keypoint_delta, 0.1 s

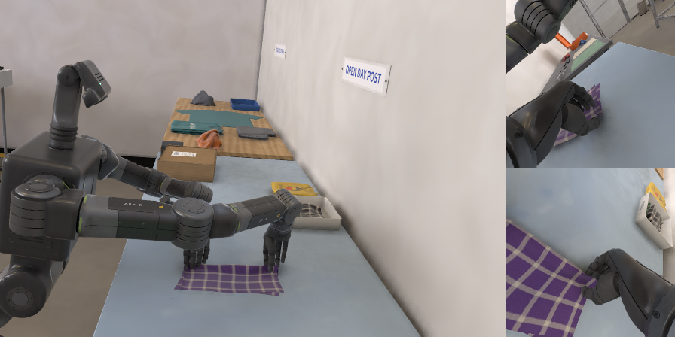R 112 650 1240, 3 97 -23, -9 23 97, 25, tips 15 27 124, 21 66 126, 4 67 125, -13 67 122, -28 69 109. L -124 651 1215, 3 95 -30, -9 30 95, 24, tips 15 -27 124, 21 -67 125, 4 -66 125, -12 -67 122, -28 -69 109. Base. Camera 674, 3 28 96, 100 -10 0

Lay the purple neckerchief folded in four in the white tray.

R500500498497506513496500524t500499500i500500500m500500500r500500500l500500500 L500498497498503524499507513t500500500i500500500m500499500r500500500l500501500 B500500500
